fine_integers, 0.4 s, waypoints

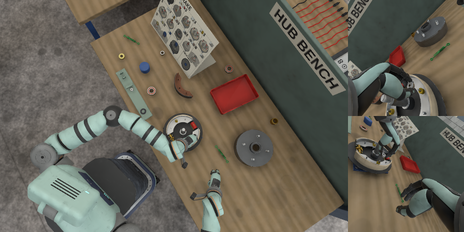R 488 -338 152, 0 0 -100, 94 34 0, 21, tips 12 23 105, 20 57 106, 6 56 105. L 545 -152 123, 0 0 -100, -99 10 0, 11, tips 13 -27 104, 21 -51 105, 6 -50 105. Base. Camera 429 -155 1235, 13 13 -98, 69 -72 0
48838,-33790,15203,18039,25684,25,2116,1217,2256,10480,2031,5655,10573,573,5609,10513,54469,-15153,12277,-21019,23332,-80,1129,1268,-2698,10419,2069,-5130,10515,552,-5044,10467,0,0,0

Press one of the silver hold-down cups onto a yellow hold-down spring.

48812,-33798,15216,18036,25679,28,2113,1229,2249,10483,2030,5659,10572,555,5674,10586,54481,-15152,9979,-21007,23343,-169,0,1453,-4210,9915,1878,-4247,10217,513,-4491,10241,-3,-2,2
